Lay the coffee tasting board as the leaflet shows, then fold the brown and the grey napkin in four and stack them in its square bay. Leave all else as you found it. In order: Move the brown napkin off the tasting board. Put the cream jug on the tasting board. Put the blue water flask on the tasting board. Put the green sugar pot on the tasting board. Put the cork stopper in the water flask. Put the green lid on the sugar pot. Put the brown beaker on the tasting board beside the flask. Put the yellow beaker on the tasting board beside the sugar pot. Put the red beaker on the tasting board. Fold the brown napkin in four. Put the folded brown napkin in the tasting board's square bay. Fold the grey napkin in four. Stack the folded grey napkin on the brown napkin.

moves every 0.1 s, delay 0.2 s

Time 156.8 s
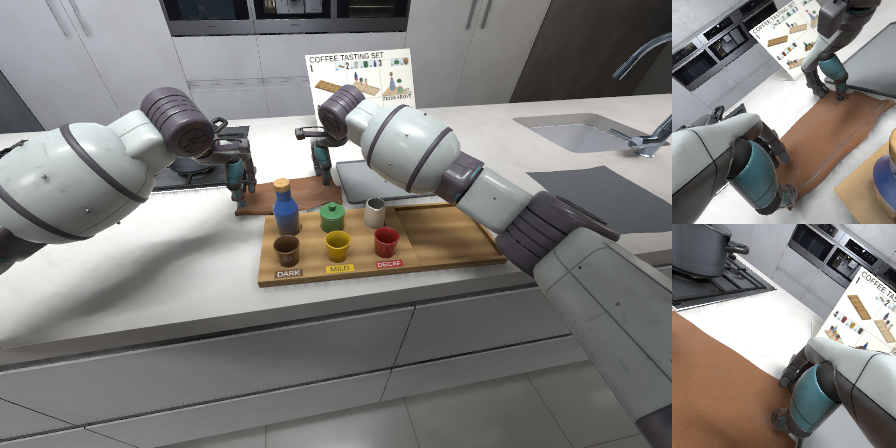C542 R488604422500600501471499596035t521530653i530585655m506586655e582573323 L441596386500600500497500400037t521471653i530413654m506413654e358573284 E500542

R501506500m500495500
Rt500504500i500495500m500495500
Rt500504500i501495500m500495500
Rt500504500i501495500m500495500
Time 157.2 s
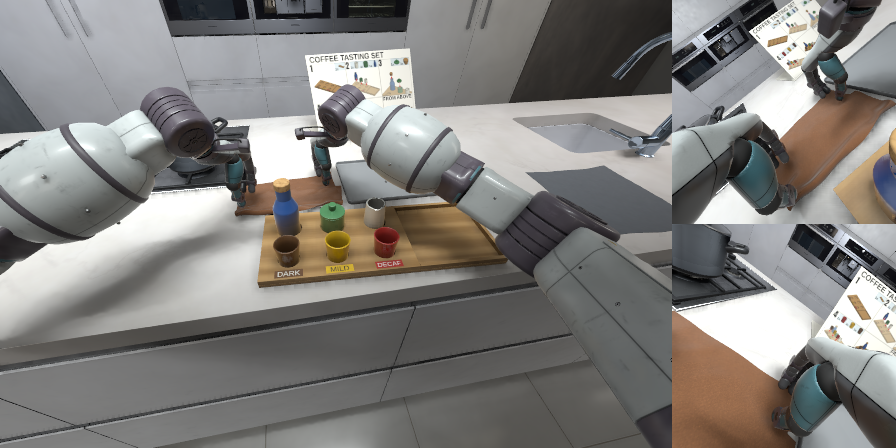C542 R488604422500600501471499596029t521532653i529581655m506582655e583573323 L441596386500600500497500400037t521471653i530413654m506413654e358573284 E500542

R500505501t500505500i500495500m500495500
Rt500505500i500495500m500495500
R500506500t500506500i500495500m500495500
Rt500506500i500495500m500495500
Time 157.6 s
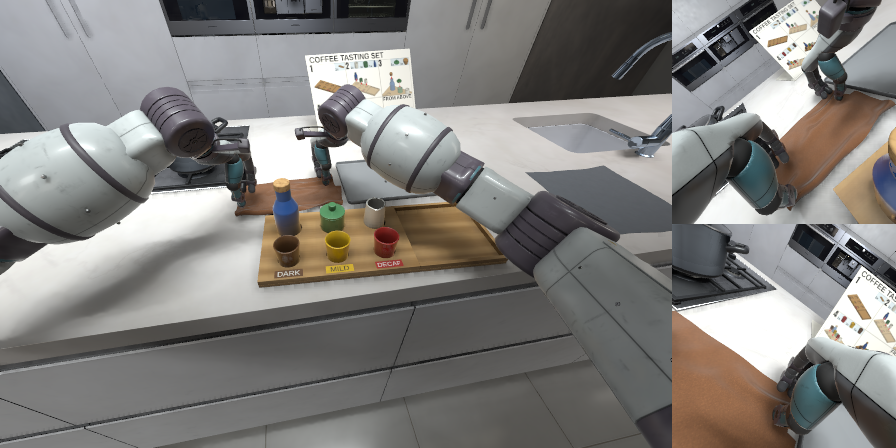C542 R488604422500600500471500596019t521536653i530575655m506575655e582573323 L441596386500600501497501400037t521471653i530413654m506413654e357573284 E500542

Rt500506500i500495500m500494500
R501505501t501507500i500495500m500494500
Rt501508500i500494500m500494500
R501506501499500500500t500508499i500494500m500494500
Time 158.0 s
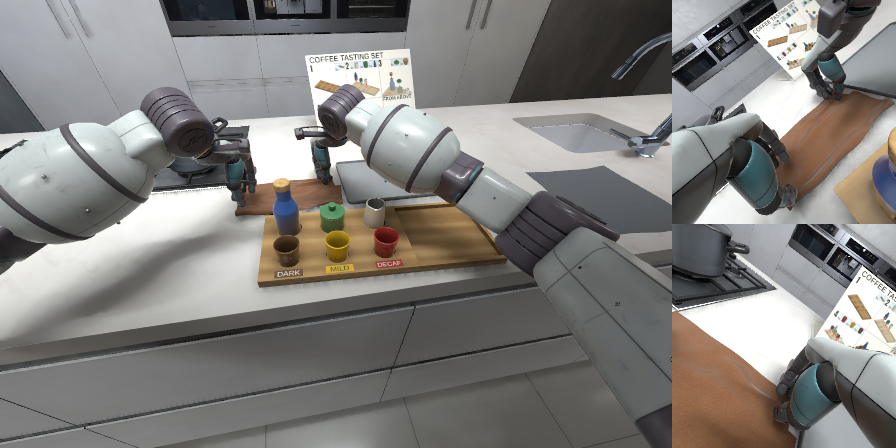C542 R488604422500600500471500596009t521539654i530569655m506569655e582573324 L441596387500600501497501400037t521471653i530413654m506413654e357573284 E500542

Rt500509499i500494499m500494499
R500506501t500509499i500495499
Rt501505499m500498499
Rt502516495i499489496m501494498
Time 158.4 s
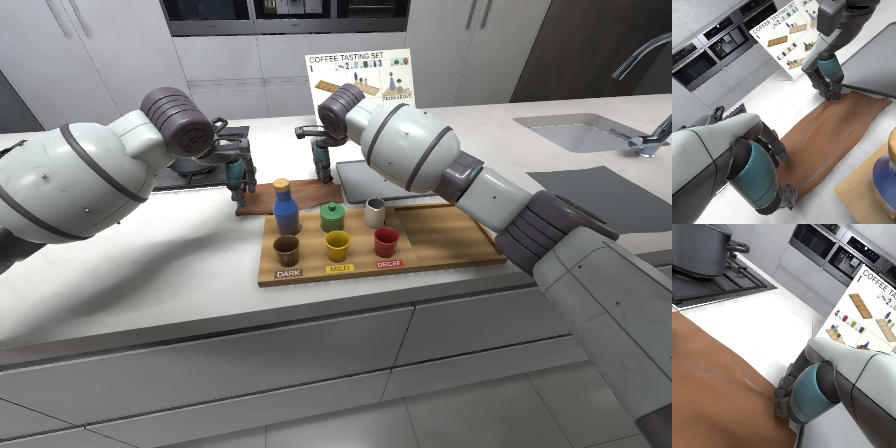C542 R488604422500600499471501596000t521545654i530564655m506562655e582572324 L441596386500600501497501400037t521471653i530413654m506413654e357573284 E500542

R501505501t503527490i498482493m501491496
Rt504533487i498479491m501489495
R501505501499500500500
hold
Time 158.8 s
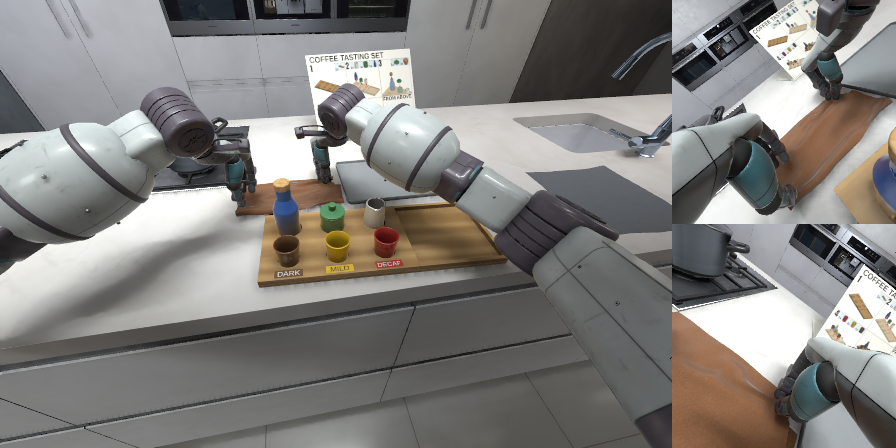C542 R488604422500600499471501596000t520545654i529563655m506561655e582572324 L441596386500600501497501400037t521471653i530413654m506413654e357573284 E500542

hold
hold
R501493497
R502484492501501500500
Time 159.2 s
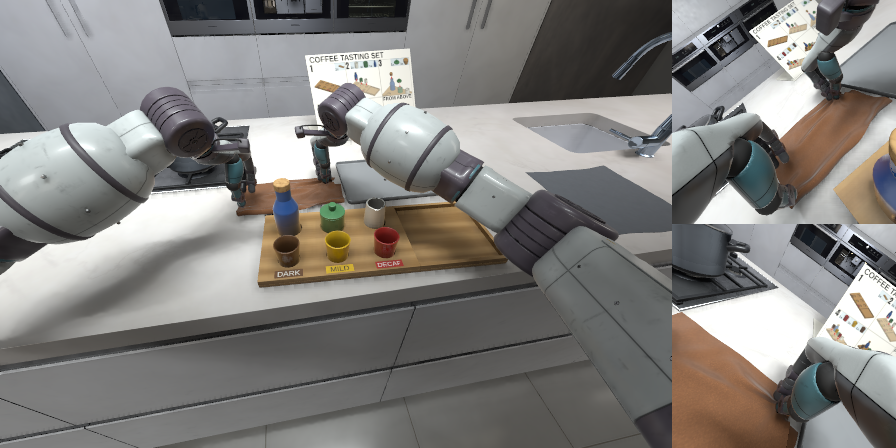C542 R488604421500600498470502596000t519546654i531558653m505560655e582572324 L441596386500600501497501400037t521471653i530413654m506413654e358573284 E500542

R503475489502501500500
R504472486
R503470483
R503473480
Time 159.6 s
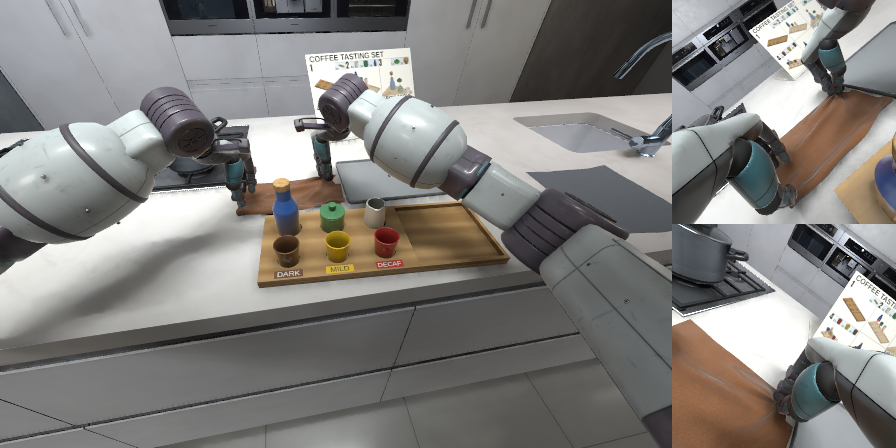C542 R489597418500600500471500596000t519547654i531558653m505560655e584571323 L441596386500600500497500400037t521471653i530413654m506413654e358573284 E500542

R504477478500500499500e514490498
R505479476e515491497
R505480474e514493497
R505481474e514494496
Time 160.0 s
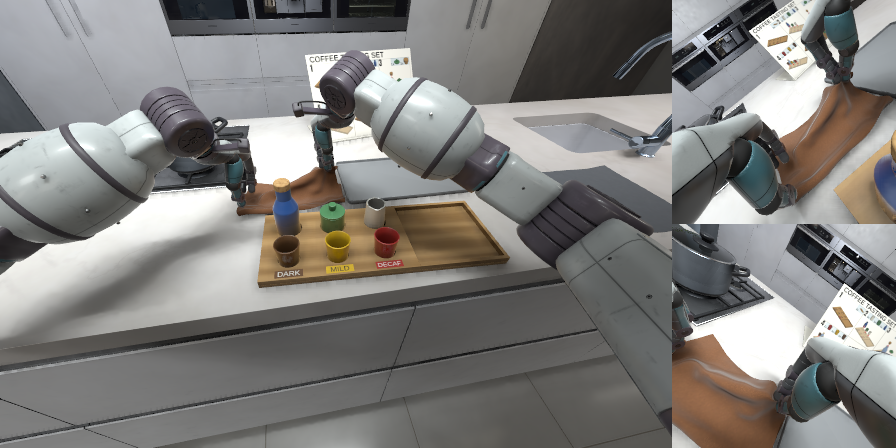C542 R491586410500600501471499596000t519547654i531558653m505560655e589567322 L441596386500600500497500400037t521471653i530413654m506413654e358573284 E500542

R503484476
R503486481
R502492489
R501497496
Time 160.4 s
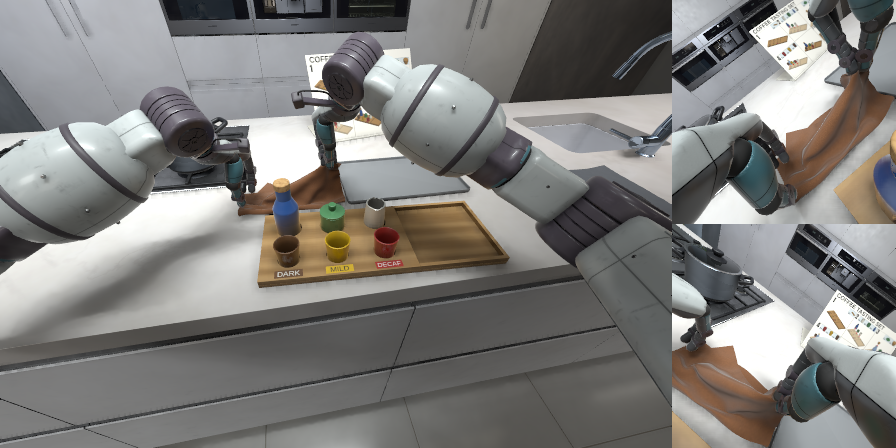C542 R493579399501600501471499596000t519547654i531558653m505560655e596565321 L441596386500600500497500400037t521471653i530413654m506413654e357573284 E500542

hold
hold
hold
hold
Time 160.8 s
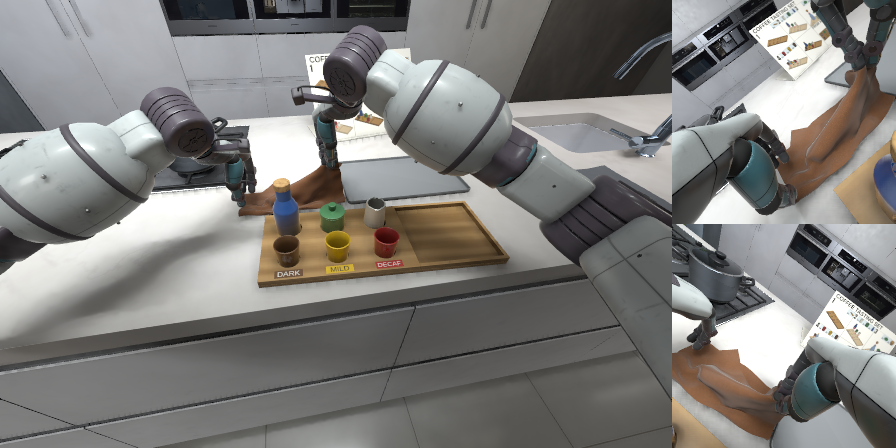C542 R493578398501600500471500596000t519547654i531558653m505560655e596564321 L441597386500600500497500400037t521471653i530413654m506413654e358573284 E500542

hold
L499492507
L499485516500501500500
L503482526501504500500
L508488531503508500500
L514495534505512499500
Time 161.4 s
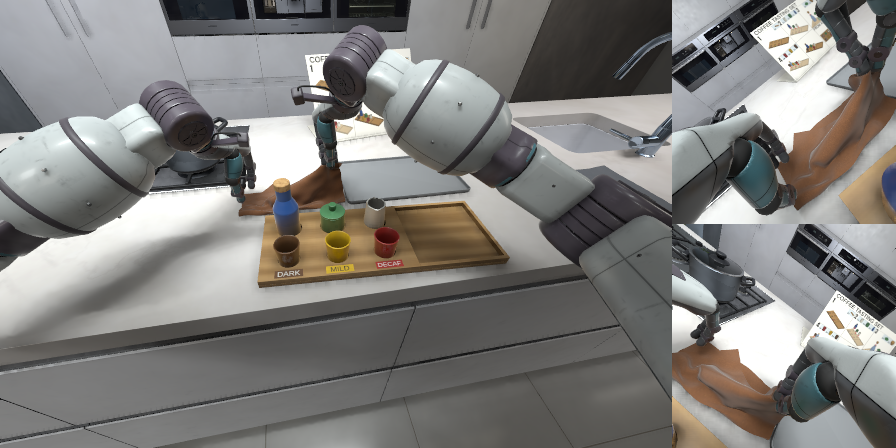C542 R493578398501600500471500596000t519547654i531558653m505560655e596564321 L440593391500600500496500400037t521471653i530413654m506413654e360572288 E500542

L518502535506515498500
L520505536506517498500e517504515
L520506535506517499500e517503515
L518508530506515498500e515504512
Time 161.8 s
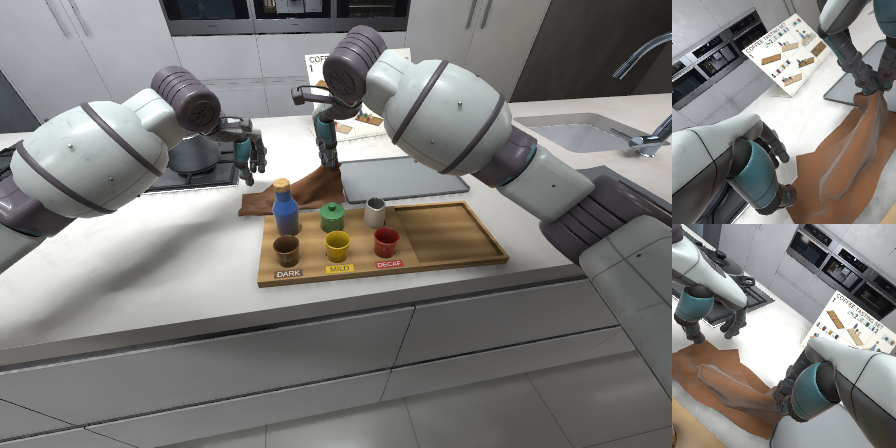C542 R493578398501600500471500596000t519547654i531558653m505560655e596564321 L445591403501600505481505402037t521471653i530413654m506413654e365573293 E500542

L514512524505513498500
L509516516504508499500
L506520510
L503522505
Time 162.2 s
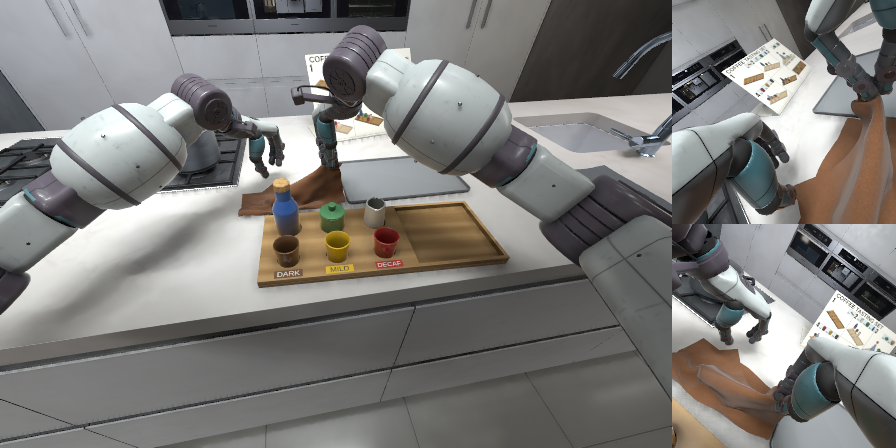C542 R493578398501600500471500596000t519547654i531558653m505560655e596564321 L452594415505599511461512409037t521471653i530413654m506413654e372574298 E500542

L500521502
L500514500
hold
hold
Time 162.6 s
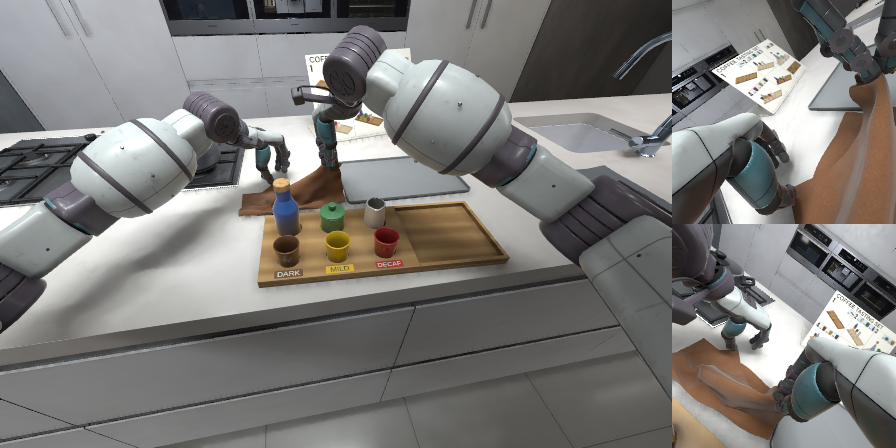C542 R493578398501600500471500596000t519547654i531558653m505560655e596564321 L454602418505599512458514410037t521471653i530413654m506413654e374578298 E500542

hold
hold
L500501500
L500502501
L500503501
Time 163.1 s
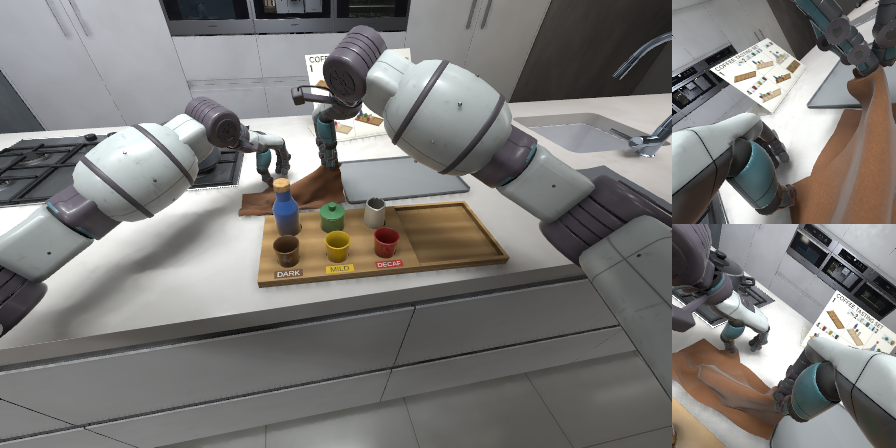C542 R493578398501600500471500596000t519547654i531558653m505560655e596564321 L454603418505599513459514410037t521471653i530413654m506413654e374579298 E500542

hold
L500502500
L500502500
hold
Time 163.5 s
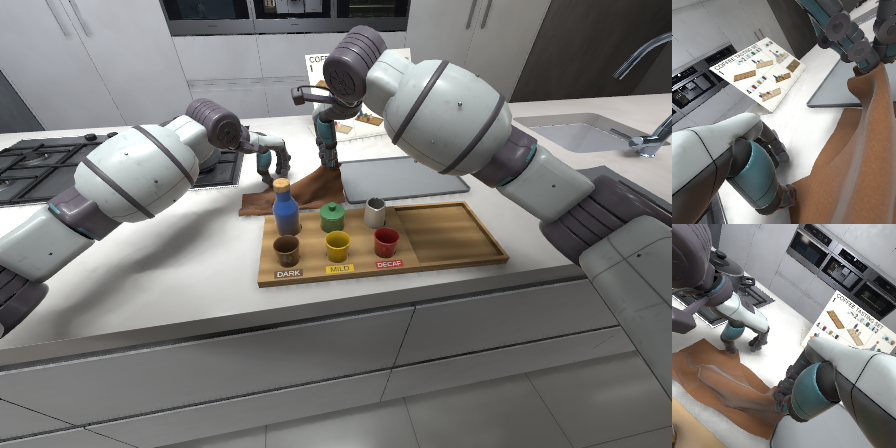C542 R493578398501600500471500596000t519547654i531558653m505560655e596564321 L454604419505599513459514410037t521470653i530413654m506413654e374579298 E500542

hold
R498498492 Lt500501500
R497495484
R497494479 Lt500501501
R498496479
R499500480 Lt500502501
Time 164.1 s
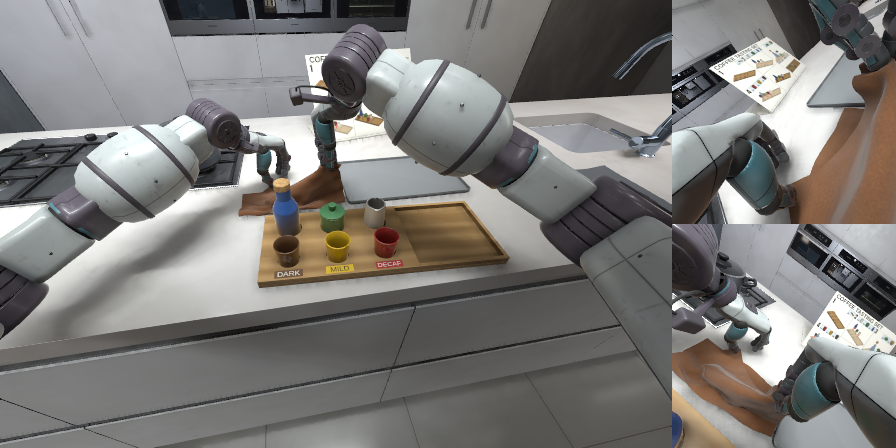C542 R492577393501600501471500596000t519547654i531558653m505560655e597565320 L454604419505599513459514410037t521471653i530413654m506413654e374579298 E500542

R499502481
R499504483
R499505485e506501497 Lt501502500
R500504491
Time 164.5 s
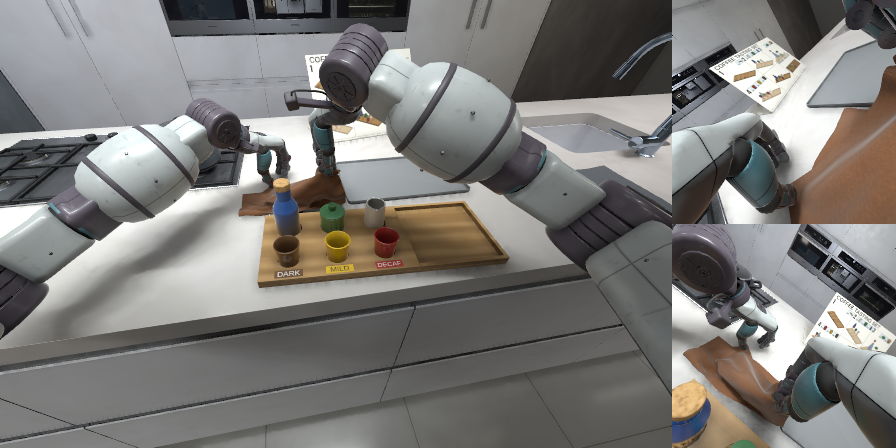C542 R492576386501600501471499596000t519547654i531558653m505560655e599566319 L454604419505599513459514410037t521470653i530413654m506413654e374579298 E500542

hold
Lt500502500
hold
hold
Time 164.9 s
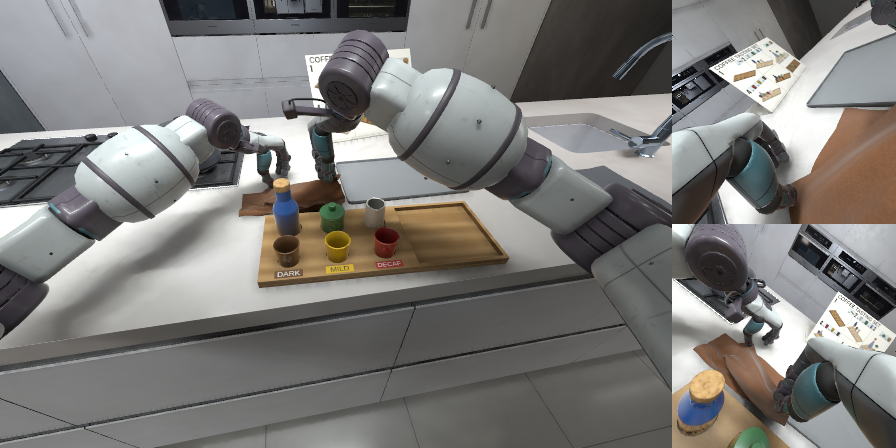C542 R492578382501600501471500596000t519547654i531558653m505560655e600566319 L454604419505599513459514410037t521471653i530413654m506413654e374579298 E500542

R501506499 L496502499
R502514499 L490502498
R502520502 L486502497t500503501
R502519506 L485502497
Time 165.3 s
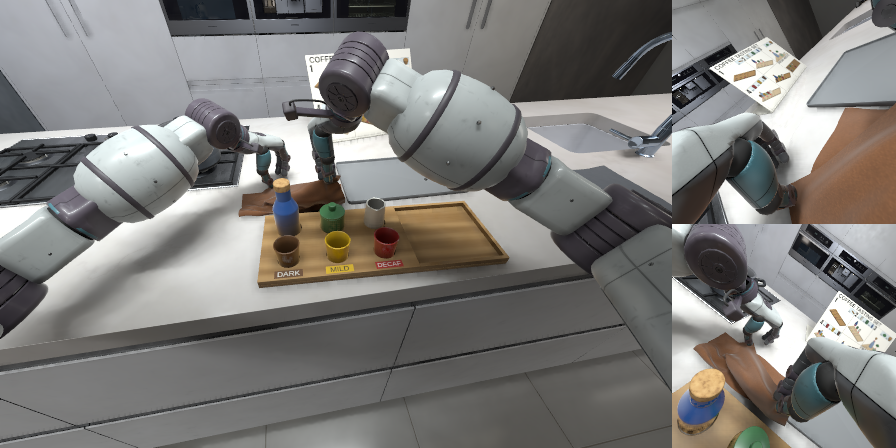C542 R492579382501600500471500596000t519547654i531558653m505560655e600567318 L453604418505599513459514410037t522471653i530413654m506413654e374579298 E500542

R502516511 L486502497
R502513513 L488503498
R501508511 L491503499t498503500
R500503505
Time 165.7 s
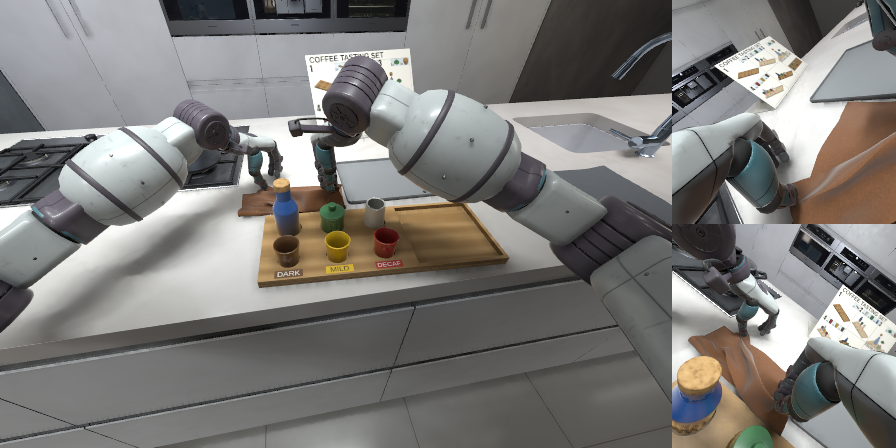C542 R493587385501600500471500596000t519547654i531558653m505560655e601571317 L448604417506599513459514410037t523471654i530413654m506413654e370579295 E500542

Lt497504500
Lt496504500
R500500501
R500503507 L496502500
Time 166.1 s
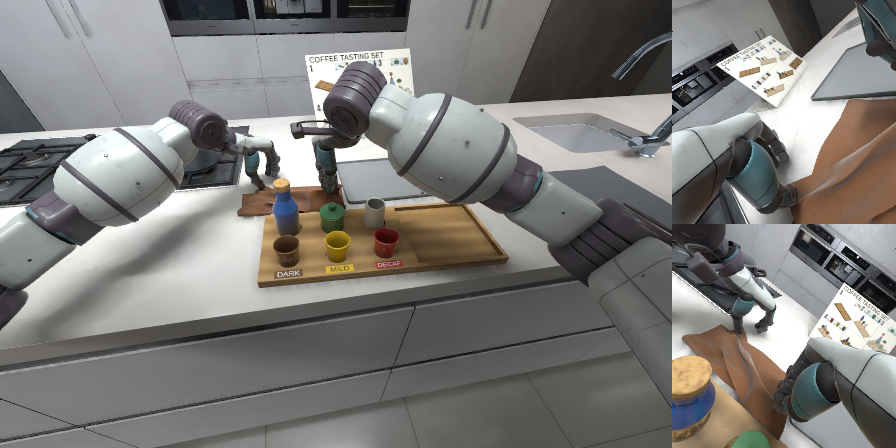C542 R493588386501600500471500596000t519547654i531558653m505560655e601571317 L447604417506599513459514410038t523471653i530413654m506413654e369579294 E500542

R501506515 L492502499
R502510521 L488502498
R502512522 L488502498
R501514521e497502501 L488502497
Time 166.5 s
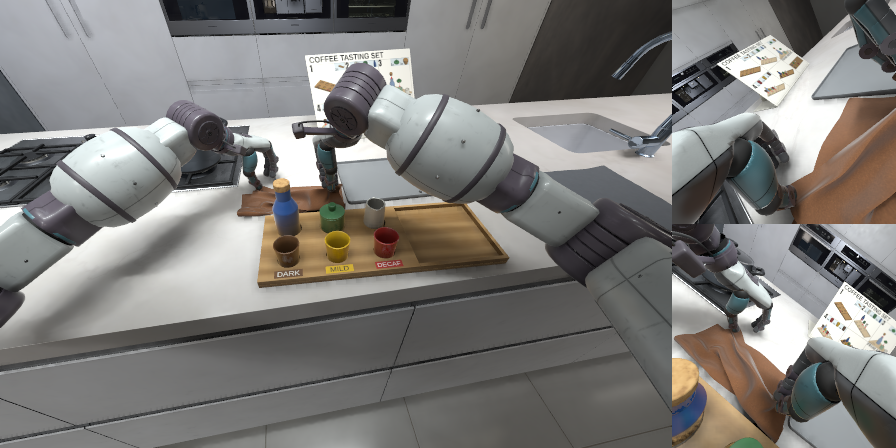C542 R494589390501600500471500596000t519547654i531558653m505560655e600572317 L445604417505599513459514410038t521472653i530413654m506413654e369579294 E500542

R501516519 L488502497t498502501
R501517516 L489502497
R500518513 L490503498
R501518511 L491503498
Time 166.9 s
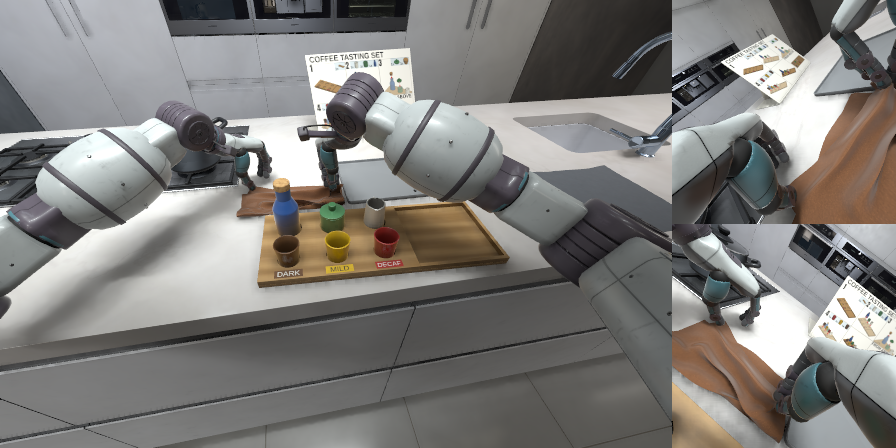C542 R494595398501600500471500596000t519547654i531558653m505560655e598572318 L440604415505599513459514410038t521472653i530413654m506413654e366578291 E500542

R501517510 L492503498
R501513507 L494503499
hold
Lt498504500
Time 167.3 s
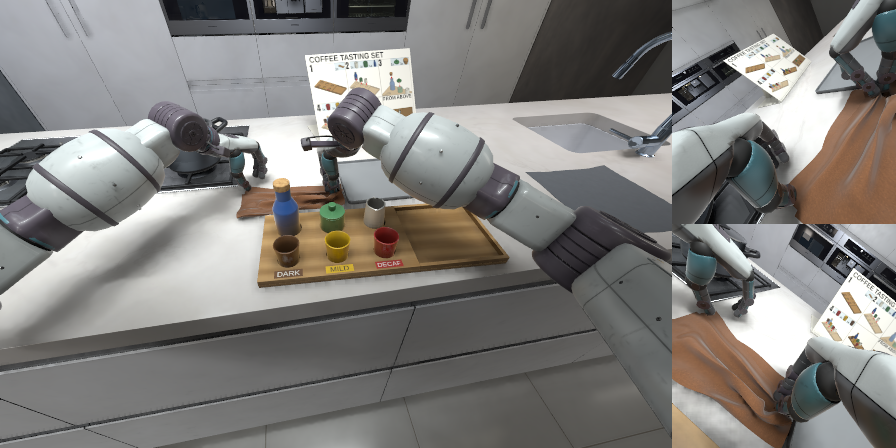C542 R494602403501600500471500596000t519547654i531558653m505560655e596575317 L437604415505599513459514410037t521470654i530413654m506413654e364578290 E500542

Lt498504500
hold
R499499505 L498503503
R497497513 L497502509t498504500
R495495520 L496502515t498504500
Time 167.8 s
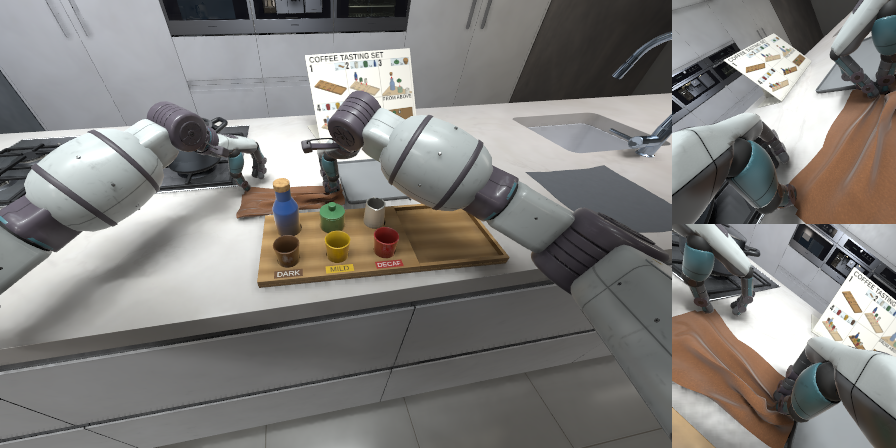C542 R494602403501600500471500596000t519547654i531558653m505560655e596576317 L437604415505599513459514410037t521471653i530413654m506413654e364578289 E500542

R495496523e487491508 L496503519
R496497523e488491507 L496503520t499500500
R497497523 L496503520
R496498522 L496503519t499498500
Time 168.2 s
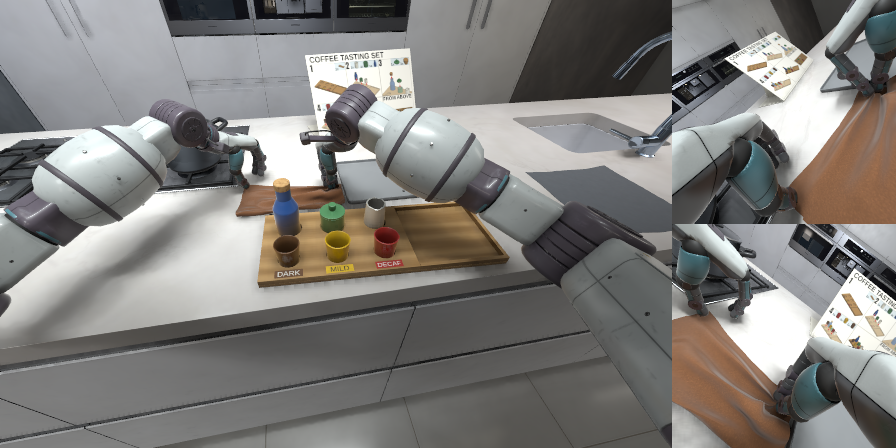C542 R493601410501600500471500596000t519547654i531558653m505560655e592574320 L436604419506599512459514410042t521475653i530413654m506413654e367578292 E500542

R497499520 L497503518t499497500e508496509
R498500515 L498503514t499497500
Lt499496499
hold
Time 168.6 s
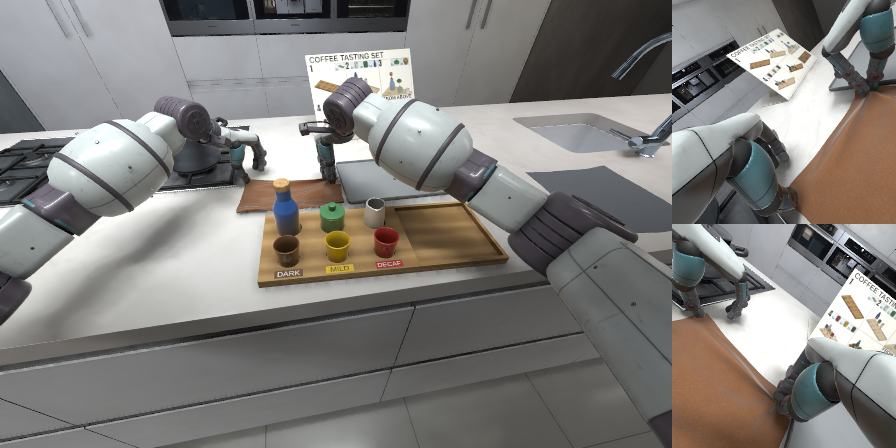C542 R492600418501600500471501596000t519547654i531558653m505560655e586571323 L435604426506599512458513410041t521475653i530413654m506413654e371576297 E500542

hold
Lt500498500
R499500502 L499502502
R498500507 L499502507
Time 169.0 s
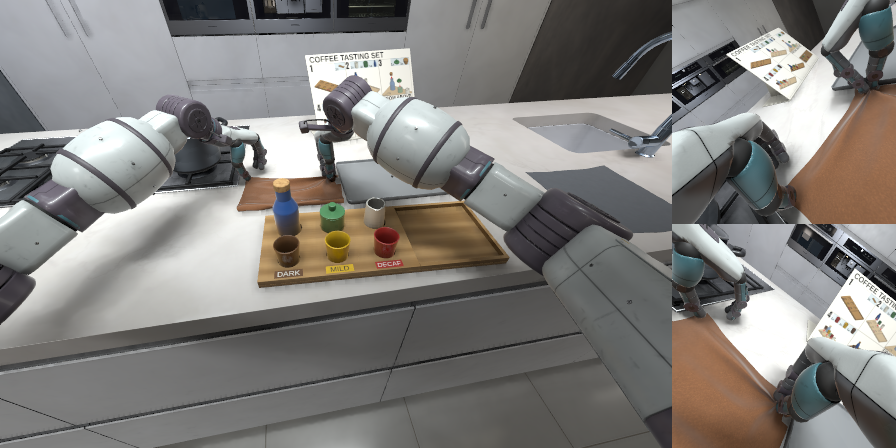C542 R492599420501600500471500596000t519547654i531558653m505560655e585571323 L434604428505599512458513410038t520471653i530413654m506413654e372576298 E500542

R498500513 L498502511
R498501519 L498502514
R498501519 L497499514
R498501512 L498492509
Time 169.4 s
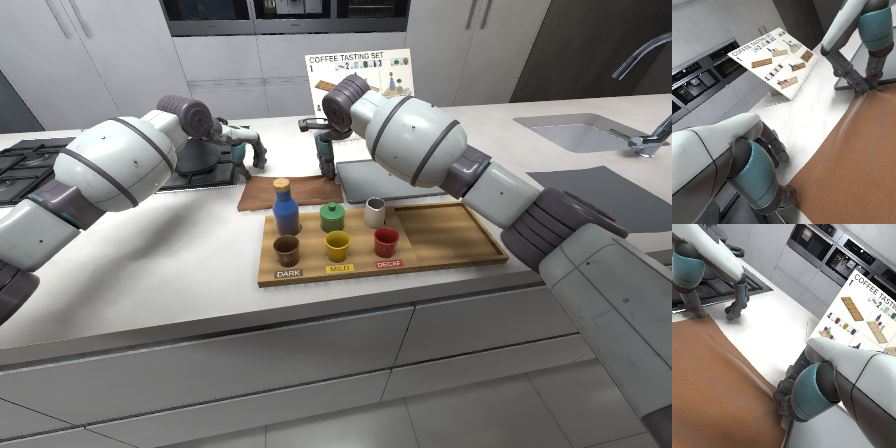C542 R491599424501600500471500596000t519547654i531558653m505560655e582570324 L434604431505599512458514410037t521470653i530413654m506413654e374575300 E500542

L500485502t500503501i500497500m500497500
L502482494500498500500t500504500
R501499499 L503486488499494500500i500497500
L504493486497489500500
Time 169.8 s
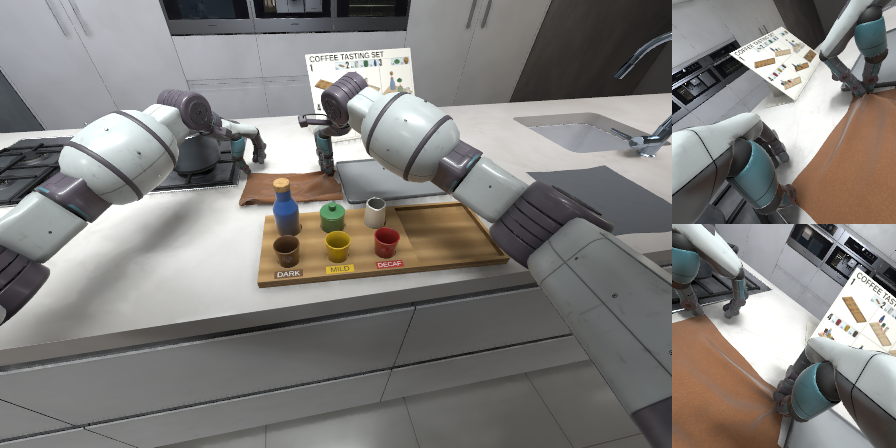C542 R490600428501600500471500596000t519547654i531558653m505560655e580569324 L433602433506599512458513410038t521471653i530413654m506412654e375574301 E500542

L503498486495484501500
L504501486494482501500
L504500486495482501500
L504501486495482501500e501496502
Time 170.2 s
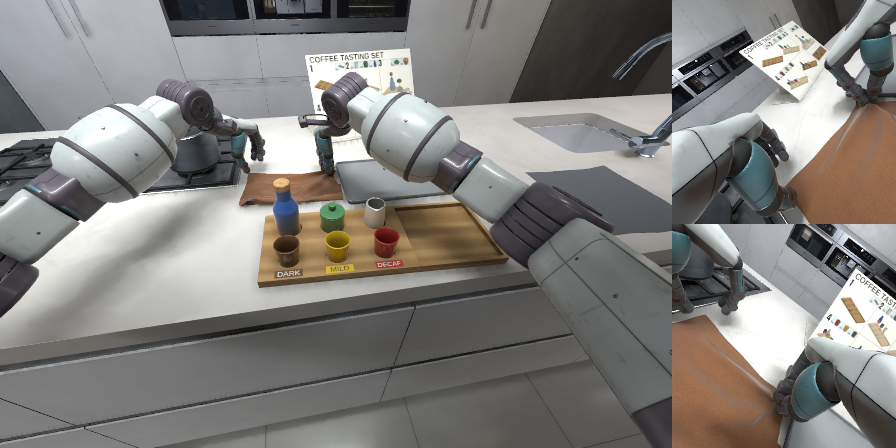C542 R490599428501600500471500596000t519547654i531558653m505560655e580569325 L435598428503600508475509404044t521474653i530410654m506410654e373573300 E500542

L503500487495483501500
L503500490496487501500
L502501493497491501500
hold
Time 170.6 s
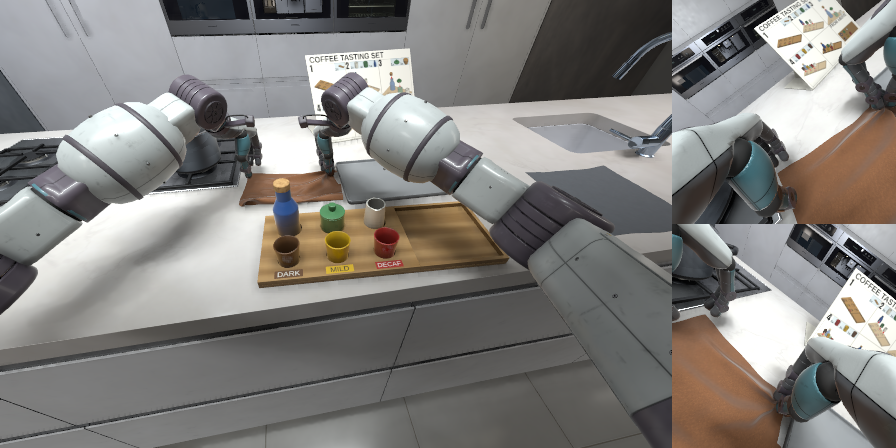C542 R490600428501600500471500596000t519547654i531558653m505560655e580569325 L436598423501600503497503400044t521474653i530410654m506410654e373572300 E500542

L500500499
hold
hold
L501502500499500500500
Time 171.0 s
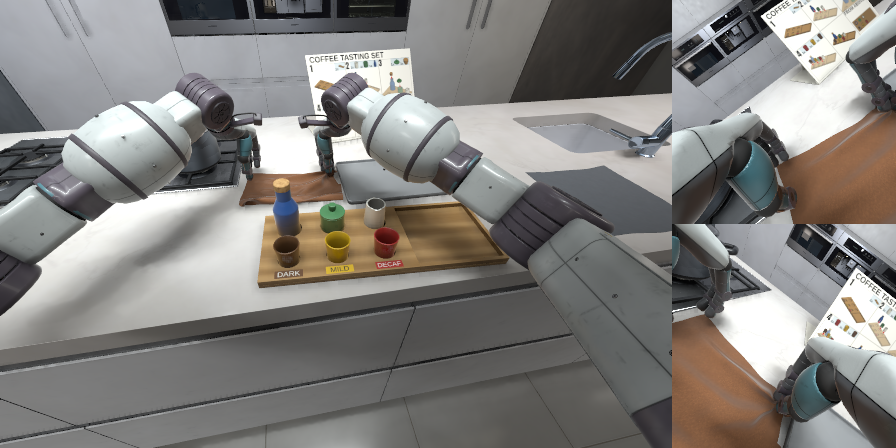C542 R490600428501600500471500596000t519547654i531558653m505560655e580569325 L436599421501600501505501400044t521474653i530410654m506410654e374572301 E500542

L502510500
L503518499
L504521498
L503518498
L502512499
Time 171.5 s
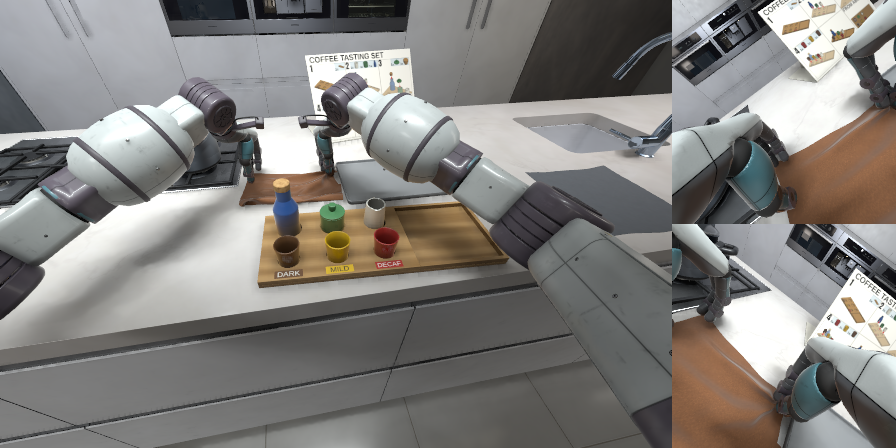C542 R490600428501600500471500596000t519547654i531558653m505560655e580569325 L437603420501600500505500400044t521474653i530410654m506410654e375575300 E500542

L501508499
L500507500
Lt502501501
L500506501
